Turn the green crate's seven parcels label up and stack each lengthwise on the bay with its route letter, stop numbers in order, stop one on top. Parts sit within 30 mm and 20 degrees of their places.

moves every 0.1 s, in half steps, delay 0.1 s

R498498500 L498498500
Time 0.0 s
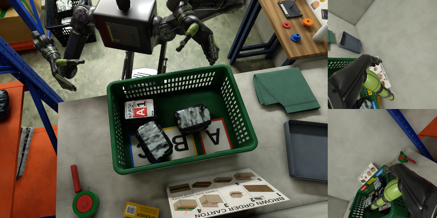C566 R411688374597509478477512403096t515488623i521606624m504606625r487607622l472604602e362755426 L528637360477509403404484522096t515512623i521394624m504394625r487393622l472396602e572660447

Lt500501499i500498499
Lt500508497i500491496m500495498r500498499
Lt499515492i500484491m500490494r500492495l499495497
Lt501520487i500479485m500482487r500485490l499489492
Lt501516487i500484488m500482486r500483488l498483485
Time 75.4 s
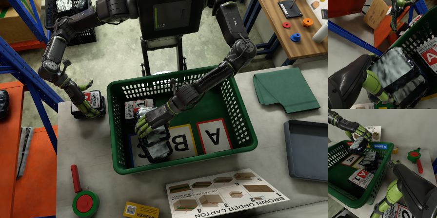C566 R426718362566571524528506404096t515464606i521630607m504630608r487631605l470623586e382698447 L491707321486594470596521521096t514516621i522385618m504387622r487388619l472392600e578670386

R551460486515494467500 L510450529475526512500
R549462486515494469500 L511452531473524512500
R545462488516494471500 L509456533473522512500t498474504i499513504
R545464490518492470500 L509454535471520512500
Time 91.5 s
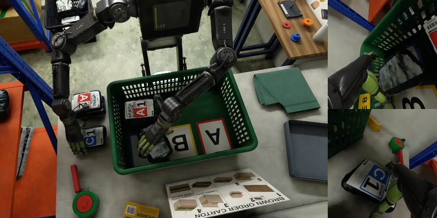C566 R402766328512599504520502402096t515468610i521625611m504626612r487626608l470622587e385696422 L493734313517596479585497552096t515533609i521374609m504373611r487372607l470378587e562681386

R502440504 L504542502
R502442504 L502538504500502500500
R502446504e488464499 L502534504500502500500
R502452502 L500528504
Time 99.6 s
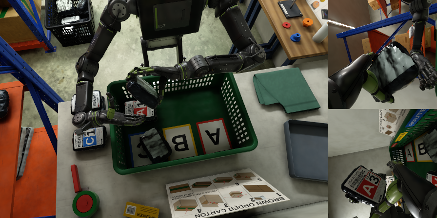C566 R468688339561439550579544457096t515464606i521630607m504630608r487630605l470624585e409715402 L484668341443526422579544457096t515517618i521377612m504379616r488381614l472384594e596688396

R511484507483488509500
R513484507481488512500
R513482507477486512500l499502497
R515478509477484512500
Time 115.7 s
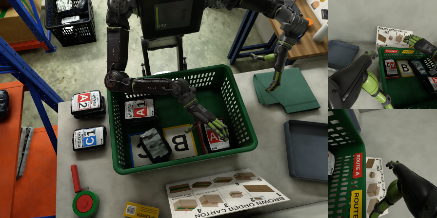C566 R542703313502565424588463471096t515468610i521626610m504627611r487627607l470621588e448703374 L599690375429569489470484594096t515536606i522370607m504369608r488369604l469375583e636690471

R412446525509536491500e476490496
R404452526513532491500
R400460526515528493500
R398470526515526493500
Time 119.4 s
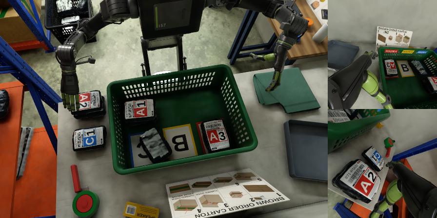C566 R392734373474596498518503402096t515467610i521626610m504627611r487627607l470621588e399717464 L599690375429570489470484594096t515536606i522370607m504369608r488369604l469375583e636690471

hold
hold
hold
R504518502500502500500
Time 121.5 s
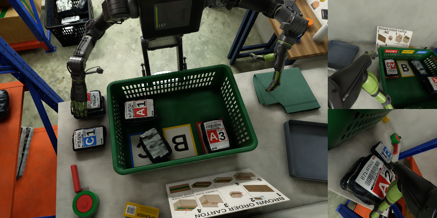C566 R395754374473596499516503401096t515470613i521622614m504623614r487624611l472615594e407723469 L599690375429570489470484594096t515536606i522370607m504369608r488369604l469375583e636690471

Rt500502501i500499500m500496503r500495504l500495504
Rt500502501m500495503r500494504l500495504
Rt500497498m500495503r500494504l500495504
Rm500495503r500494503
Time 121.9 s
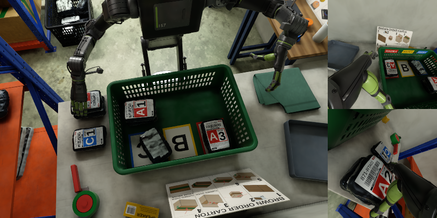C566 R396754373473596499516503401096t515473615i521621614m504618618r487617616l472610599e407723469 L599690375429570489470484594096t515536606i522370607m504369608r488369604l469375583e636690471

Rt500506503i500498501m500499500r500498501l500503497
Rt500518508i499493504m500497500
Rt501528510i499487505m500494500
Rt501527508i499487505m500493501r500501500
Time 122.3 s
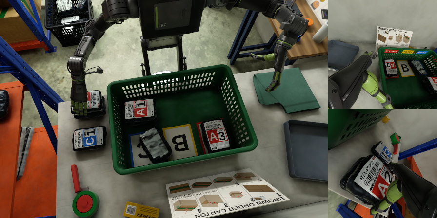C566 R395754374473596499516503401096t515480618i521617616m504615619r487614617l473609599e407723469 L599690375429570489470484594096t515536606i522370607m504369608r488369604l469375583e636690471

R500500500t501526506i500486505m500490502r500497502l499501499
Ri500485506m500489503r500497502
Rt501525505i500484506m500488503r500494502l499501499
Rr500494502
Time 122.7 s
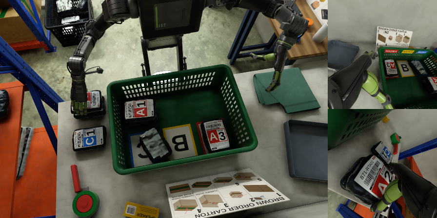C566 R395754374474596499516503401096t516483620i521616617m504614620r487614618l473607600e407723469 L599690375429570489470484594096t515536606i522370607m504369608r488369604l469375583e636690471

hold
Rt499526505r501497501
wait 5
Rt498525505m500489503r500496501
hold
hold
hold
hold
R498486500
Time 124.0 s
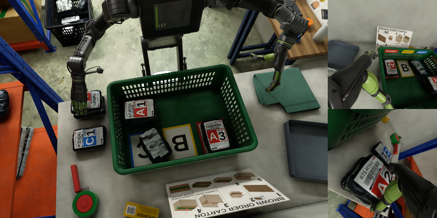C566 R396754374474596499516503401096t515483620i521615617m504614621r487613618l472606601e407723469 L599690375429570489470484594096t515536606i522370607m504369608r488369604l469375583e636690471

R498468498
R499446492498498500500t497525504i500485505
R503430486496498500500
R506418469494494502500
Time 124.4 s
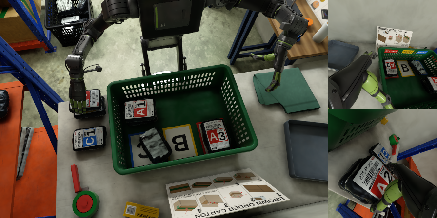C566 R395748373474596499517503401096t515483620i521615617m504614621r487613618l472606601e405721468 L598690375429570489470484594096t515536606i522370607m504369608r488369604l469375583e636690471

R508414451490488505500
R515412441486484505500
R523412436486484505500
R533416435486482505500t497523504m501488502
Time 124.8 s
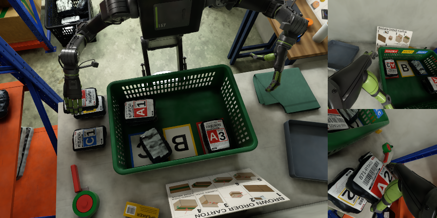C566 R397730363471595490524497403096t515483620i521615617m504614621r487613618l472607601e397717457 L598690375429570489470484594096t515536606i522370607m504369608r488369604l469375583e636690471

R541420436486480505500
R551426442486478503500
R564430447486476503500
R574440450486474501500
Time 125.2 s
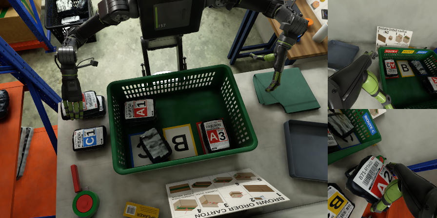C566 R406713349470592476539489409096t515483620i522615617m504614621r487613618l472607601e388709442 L598690375429570489470484594096t515536606i522370607m504369608r488369604l469375583e636690471

R581448455486472501500
R589454463488470501500
R594460468488470499500
R596466476490468499500e496462448
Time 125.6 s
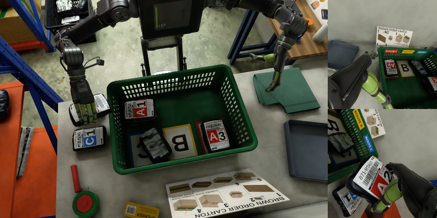C566 R424702338475589462557482420096t515483620i522615617m505614621r487613618l472607600e384698429 L598690375429570489470484594096t515536606i522370607m504369608r488369604l469375583e636690471

R601470484490466499500e504474448
R605478489492464497500e515492443
R606484493494464497500t497522504r500495502e531514437
R610488495496466498500
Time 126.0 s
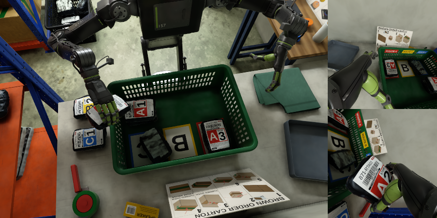C566 R446696333485586451575477438096t515483620i522615617m505614621r487613618l472607600e384692417 L599690375429570489470484594096t515536606i522370607m504369608r488369604l469375583e636690471

R612494495496466500500
R610500495500468500500
R608500497502470502500
R608504497502472504500
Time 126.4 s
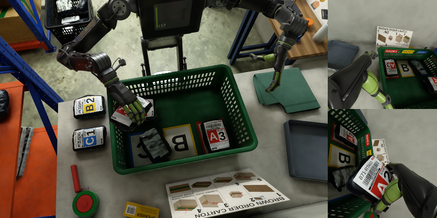C566 R470695331498585448588477459096t515483620i522615617m505614621r487613618l472607600e396698401 L599690375429570489470484594096t515536606i522370607m504369608r488369604l469375583e636690471

R610508497504472506500
R606512497506472505500t497521504r500494502
R606516497506474505500
R604520499507476507500
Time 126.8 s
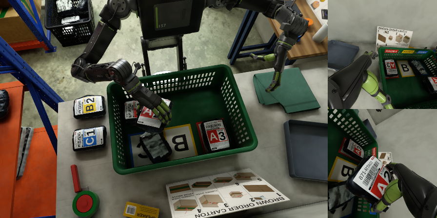C566 R495698330504587451596483478096t515483620i522615617m505614621r487613618l472607600e413700386 L599690375429570489470484594096t515536606i522370607m504369608r488369604l469375583e636690471

R602524502507478507500
R602530502509478507500
R600534502509480507500
R599540504509480507500
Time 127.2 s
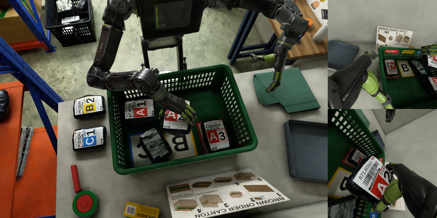C566 R518704330506590457599490494096t515482620i522615617m505613621r487612618l472608600e432701376 L599690375429570489470484594096t515536606i522370607m504369608r488369604l469375583e636690471

R595546506509482507500
R593552506509484507500
R589554507508484505500
R585560505508486505500
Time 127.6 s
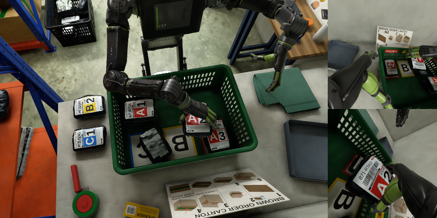C566 R540715331505593464600497507096t515482620i522615618m505613621r487612619l472608600e451700373 L599690375429570489470484594096t515536606i522370607m504369608r488369604l469375583e636690471

R578560502508488505500
R570560498508492503500
R560558497506494503500
R543548490504496502500t498521505i499486505m500488503r500494502l500501499e552482504
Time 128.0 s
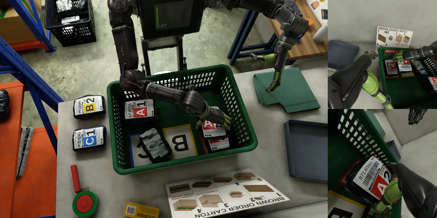C566 R558729331504596471599501517096t515482620i522615618m505613621r487612619l472608600e468699374 L599690375429570489470484594096t515536606i522370607m504369608r488369604l469375583e636690471

R531538483502498500500e542472497
R518530478e532472497
R510524481e528478500
R503512488500502500500e520488502
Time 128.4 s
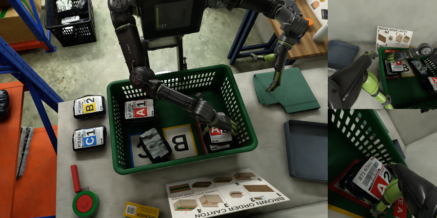C566 R566739328502596473598503519096t515481619i521614618m504612621r487611619l473606601e478695374 L599690375429570489470484594096t515536606i522370607m504369608r488369604l469375583e636690471

Re510496501
hold
Rt499522505i499488504m500490502
R496496502
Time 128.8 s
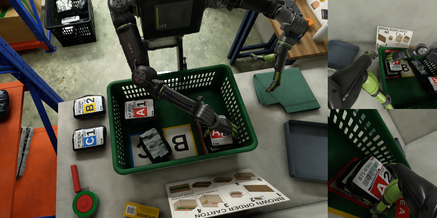C566 R567741326502596473598503518096t515481619i521614618m504612622r487611619l473606601e480693374 L599690375429570489470484594096t515536606i522370607m504369608r488369604l469375583e636690471

hold
R496496504
hold
R494496504
hold
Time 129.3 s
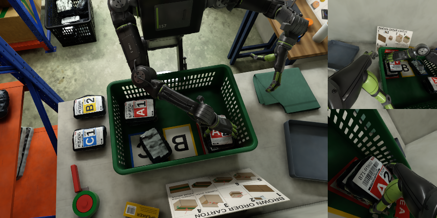C566 R567741327502596473598503518096t515481619i521614618m504612622r487611619l473606601e479694374 L599690375429570489470484594096t515536606i522370607m504369608r488369604l469375583e636690471

hold
hold
R502506504e508494501
R504518506500498498500e510494501
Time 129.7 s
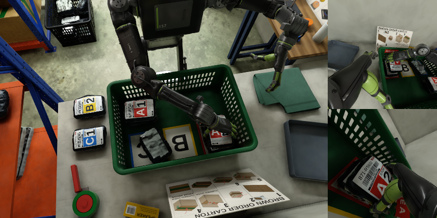C566 R566741327502596473598503518096t515481619i521614618m504612622r487611619l473606601e479694374 L599690375429570489470484594096t515536606i522370607m504369608r488369604l469375583e636690471

R504522504e512494503
R502522504t497521505i500488504e512496503
R498518504e510500501
R496514502e508500501
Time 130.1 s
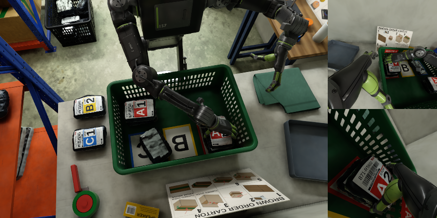C566 R568746327503596473598503519096t515481619i521614618m504612622r487611619l473607601e480693374 L599690375429569489470484594096t515536606i522370607m504369608r488369604l469375583e636690471

R496512502e510498501
R498510502e510496503
Re510498501
hold
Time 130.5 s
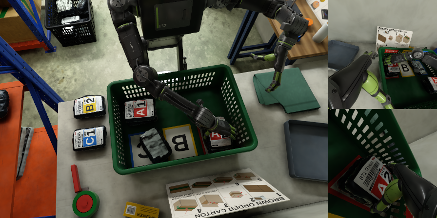C566 R568750327503596473598502519096t515481619i521614618m504612622r487611619l473607601e481693374 L599690375429570489470484594096t515536606i522370607m504369608r488369604l469375583e636690471

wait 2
R496504502t498511503i500494502m500495501r500497501l500501499
Rt500501500i500500501m500500501r499500500l500500501
Rt500498499i500502499m500502499r500502499l500503498
Rt500496498i500503497m500504497r500504497l500505497
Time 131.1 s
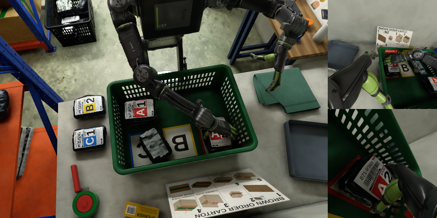C566 R568750327503596473598502519096t515480619i521615618m504613622r487612619l473606601e481693374 L599690375429570489470484594096t515536606i522370607m504369608r488369604l469375583e636690471

Rt503491494i500510491m500508493r501512492l499514488
Rt503486488i500513490m500513490r501514489
Rt498492492m500510493r500510492
Rt498497496i500501500r500505496l499505495
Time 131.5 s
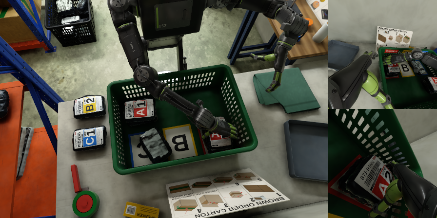C566 R568751327503596473598502519096t517469612i521626609m504622615r488623611l472618591e481693375 L599690375429569489470484594096t515536606i522370607m504369608r488369604l469375583e636690471

Rl499503497
hold
hold
hold
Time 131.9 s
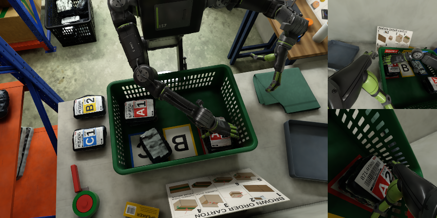C566 R568751327503596473598502519096t515466609i521627609m504627611r487628607l470623586e481693375 L599690375429570489470484594096t515536606i522370607m504369608r488369604l469375583e636690471

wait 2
R498478502
R500446502e493462483
R490426505496494500500e476450472
R471428512490484503500e454464474
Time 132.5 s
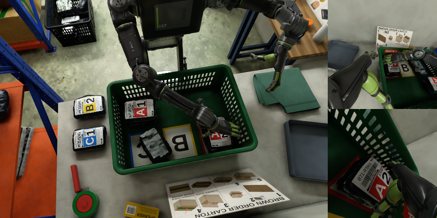C566 R568746327503596473598502519096t515466609i521627609m504627611r487628607l470623586e480690373 L599690375429569489470484594096t515536606i522370607m504369608r488369604l469375583e636690471

R456448524484474505500e440476477
R446466527482470505500e436486481
R438482529483468507500
R436488529485468507500
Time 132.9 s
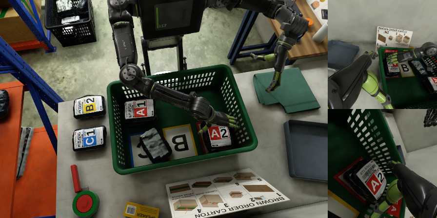C566 R560734331505593463593509535096t515466609i521627609m504627611r487628607l470623586e466684367 L599690375429569489470484594096t515536606i522370607m504369608r488369604l469375583e636690471

R432492530487466509500
R426496530489466509500
R422498530491464509500
R420498529493464509500
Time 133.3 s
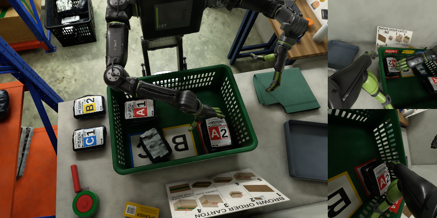C566 R546732337510589455581519555096t515466609i521627609m504627611r487628607l470623586e451684366 L599690375429569489470484594096t515536606i522370607m504369608r488369604l469375583e636690471

R418496529495464508500
R416496529497462508500e437490509
R414496529501462508500
R414496527503464508500
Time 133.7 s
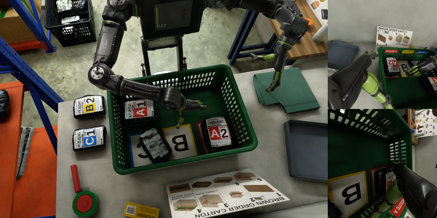C566 R529732343518587454562526574096t515466609i521627609m504627611r487628607l470623586e436683368 L599690375429569489470484594096t515536606i522370607m504369608r488369604l469375583e636690471

R414496527507464507500
R412494527509464507500
R412492525511464507500
R412492523513464507500
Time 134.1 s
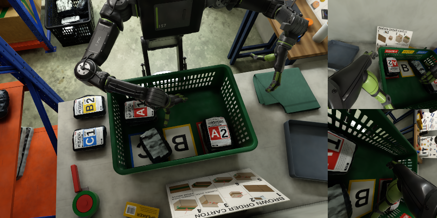C566 R511731349524590463538526589096t515466609i521627609m504627611r487628607l470623586e423681372 L599690375429569489470484594096t515536606i522370607m504369608r488369604l469375583e636690471

R416492523515466507500e465488515
R416494523517468507500e467486515
R417494521518468505500e469484515
R423496518520470504500e477488512
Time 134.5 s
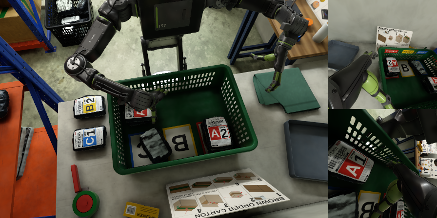C566 R492730354527594479513518597096t515466609i521627609m504627611r487628607l470623586e414679376 L599690375429569489470484594096t515536606i522370607m504369608r488369604l469375583e636690471

R429502516520474504500e483492509
R439510515516478503500e487502509
R457512512512486503500
R480506506506494502500
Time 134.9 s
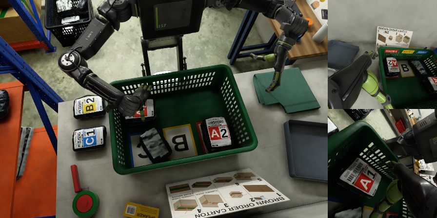C566 R477731358527596497493505600096t515466609i521627609m504627611r487628607l470623586e410678379 L599690375429569489470484594096t515536606i522370607m504369608r488369604l469375583e636690471

hold
hold
hold
hold
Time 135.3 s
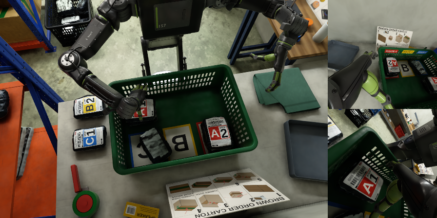C566 R475732359527596501490502599096t515466609i521627609m504627611r487628607l470623586e409678379 L599690375429570489470484594096t515536606i522370607m504369608r488369604l469375583e636690471

R496518502t500503503m500499500r500496503l501497503
R496536502500498500500t500504503i500498501m500498501
R496544502t500501502i500496504m500497503
R496542502t500502502i500499501m500499501
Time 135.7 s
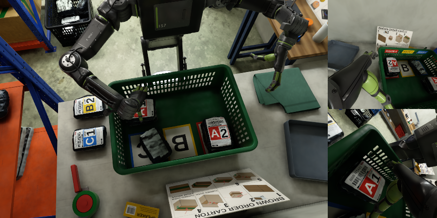C566 R474736359527596501489502599096t515469611i521626610m504626611r488625609l471620589e410680379 L599690375429570489470484594096t515536606i522370607m504369608r488369604l469375583e636690471

R496540504t500510506i500495503m500497501
R498536504t500501501i500499501m500499501
R498532502t500504502i500496503m500497502
R496526500t500495497i501501499m500500501
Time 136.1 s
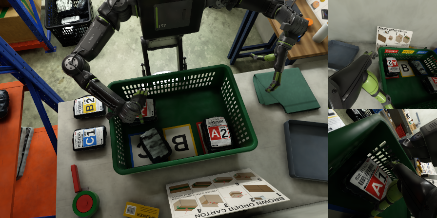C566 R474745359527596501489502599096t515475615i520622613m504624613r488624610l471620589e410684380 L599690375429570489470484594096t515536606i522370607m504369608r488369604l469375583e636690471

R496524502i501501499m500501500
R498520502
R498510502i500501500
hold
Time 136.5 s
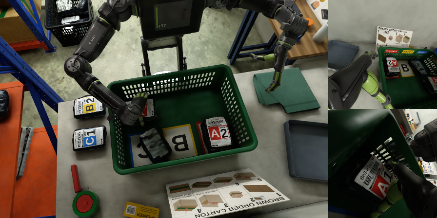C566 R474751359527596501489502599096t515470613i521623613m504624614r488624610l471620589e411686380 L599690375429570489470484594096t515536606i522370607m504369608r488369604l469375583e636690471

hold
Rt500504503i500495504m500494504r500496504l501498502
hold
R498498500i500494504m500494504r500495504l501498502
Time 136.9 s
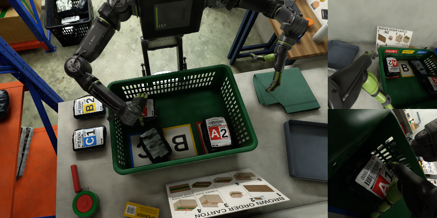C566 R474751360527596501489502599096t515472614i521621615m504621616r488622612l471619590e411687380 L599690375429570489470484594096t515536606i522370607m504369608r488369604l469375583e636690471

Rt500502501i500494504m500495504r500494504l500498502
Rt500502501i500499500m500495503r500494504l500498503
Rt500502501i500501499m500495503r500494504l500498503
Rt500503502m500494503r500494503l500496504
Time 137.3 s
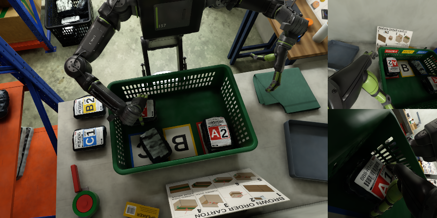C566 R474751359527596501489502599096t515475616i521617617m504615621r488616617l471617592e411686380 L599690375429570489470484594096t515536606i522370607m504369608r488369604l469375583e636690471

R498500502500498500500t500504502m500500499r500494503l500495504
R498498502t500504502m500501499r500494503l500495504
R498498502500500500500t500504502r500495502l500495503
Rt500503502m500501500r500500499l500495503
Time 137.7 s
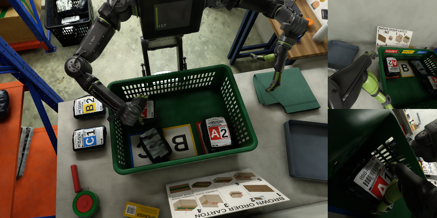C566 R474751360527596502488502599096t515480618i521619616m504613621r488608621l472611598e412687380 L599690375429570489470484594096t515536606i522370607m504369608r488369604l469375583e636690471

Rt500500501r500503498
Rt500510503i500495503m500497501l500501500
Rt501523505i499488505m500493502r500499500
Rt501532505i499484505m500490502r500496501
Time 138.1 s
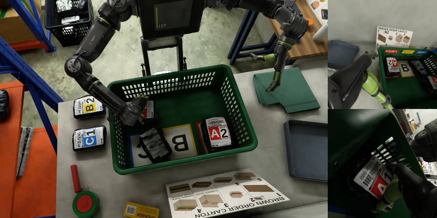C566 R474751359527596501489502599096t515484621i521616618m504612622r487611619l472608599e411687380 L599690375429570489470484594096t515536606i522370607m504369608r488369604l469375583e636690471

hold
Rt500530504i500486505m500489502r500495502l500498501
hold
hold
Rr501494502
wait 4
Rt499529503r500493502
